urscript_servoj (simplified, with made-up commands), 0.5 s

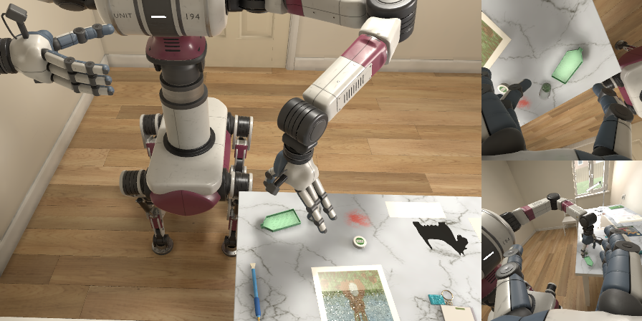R joints 142 45 42 109 34 -56 -17, 480 -42 426, -21 97 -7, 97 20 -13, 126, tips 0 -75 145, 23 74 147, 0 74 147, -23 74 147. L joints 113 57 61 104 92 70 -86, 539 322 93, 0 0 -100, -66 -75 0, 102, tips 0 62 145, 23 -102 129, 0 -58 147, -23 -99 133. Torso joints 161. Camera 1088 221 769, -71 -2 -71, -3 100 0
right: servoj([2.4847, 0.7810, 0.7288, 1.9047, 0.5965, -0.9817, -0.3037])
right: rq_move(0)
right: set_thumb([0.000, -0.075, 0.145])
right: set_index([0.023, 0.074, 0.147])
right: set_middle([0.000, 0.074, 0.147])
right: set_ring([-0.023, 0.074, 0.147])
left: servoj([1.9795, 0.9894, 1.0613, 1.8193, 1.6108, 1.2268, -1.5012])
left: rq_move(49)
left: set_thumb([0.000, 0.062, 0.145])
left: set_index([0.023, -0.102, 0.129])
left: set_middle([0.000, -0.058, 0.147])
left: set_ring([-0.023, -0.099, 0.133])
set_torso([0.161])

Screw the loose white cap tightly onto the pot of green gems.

right: servoj([2.4872, 0.7817, 0.7291, 1.9057, 0.5963, -0.9812, -0.3025])
left: servoj([2.0204, 1.0394, 1.0309, 1.7324, 1.6566, 1.2364, -0.5939])
left: rq_move(117)
left: set_thumb([0.000, 0.049, 0.145])
left: set_middle([0.000, -0.035, 0.147])
left: set_ring([-0.023, -0.102, 0.130])
